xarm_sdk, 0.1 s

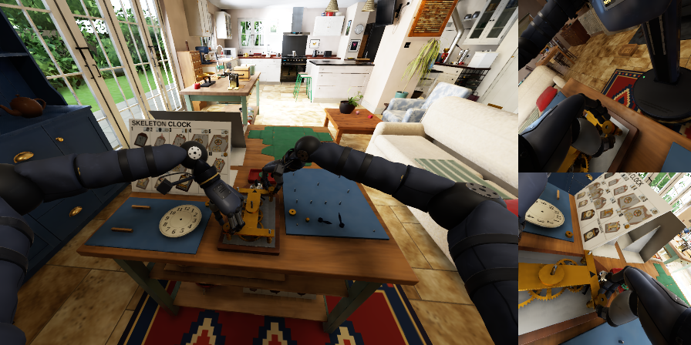R 611 -11 85, 0 0 -100, 64 77 0, 16, tips 13 31 124, 23 63 125, 7 62 125, -9 40 59, -21 40 54. L 441 118 85, -1 1 -100, 49 87 1, 28, tips 15 -26 124, 24 -69 125, 7 -68 125, -10 -41 63, -22 -39 57. Base. Camera 137 5 509, 80 5 -60, 6 -100 0
right.set_servo_cartesian([610.8, -10.9, 84.9, -179.8, 0.1, 140.4])
right.set_gripper_position(141)
right.move_thumb(13.2, 31.2, 124.1)
right.move_index(23.3, 62.6, 125.4)
right.move_middle(6.6, 61.6, 124.5)
right.move_ring(-9.4, 40.0, 59.4)
right.move_little(-20.8, 39.6, 53.8)
left.set_servo_cartesian([441.2, 117.7, 84.5, 179.6, -0.8, 150.6])
left.set_gripper_position(246)
left.move_thumb(15.2, -25.5, 124.0)
left.move_index(23.8, -68.5, 125.3)
left.move_middle(6.8, -68.2, 125.1)
left.move_ring(-9.6, -40.7, 62.6)
left.move_little(-21.6, -39.0, 57.5)
base.move(0.0, 0.0, 0.0)

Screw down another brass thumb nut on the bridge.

right.set_servo_cartesian([610.5, -8.7, 85.0, -179.8, 0.1, 118.1])
right.set_gripper_position(7)
right.move_thumb(17.6, 49.3, 118.1)
right.move_index(22.4, 53.8, 122.3)
right.move_middle(6.3, 55.1, 122.0)
right.move_ring(-9.5, 40.0, 58.1)
right.move_little(-20.5, 39.7, 52.7)
left.set_servo_cartesian([440.9, 118.1, 84.5, 179.4, -0.3, 171.9])
left.set_gripper_position(252)
left.move_thumb(14.9, -25.5, 124.1)
left.move_index(23.4, -68.7, 125.3)
left.move_middle(6.3, -68.7, 125.1)
left.move_ring(-9.6, -40.2, 65.5)
left.move_little(-21.3, -39.3, 58.6)
